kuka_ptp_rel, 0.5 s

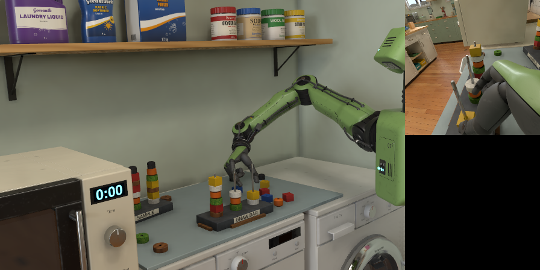R joints -27 115 101 47 133, 443 -279 112, -28 63 -73, 90 44 3, 36, tips 15 12 124, 15 81 125, 6 44 69, -10 41 61. Torso joints 573. Base. Camera 785 1086 508, -14 -98 -17, -99 15 -5

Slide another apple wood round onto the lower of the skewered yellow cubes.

PTP_REL {A1 6.74, A2 -12.45, A3 -2.89, A4 -18.53, A5 -4.39}
GRIP(36.5)
SET_middle({middle_x 0.0, middle_y -0.6, middle_z 3.2})
SET_ring({ring_x 0.1, ring_y -0.6, ring_z 3.0})
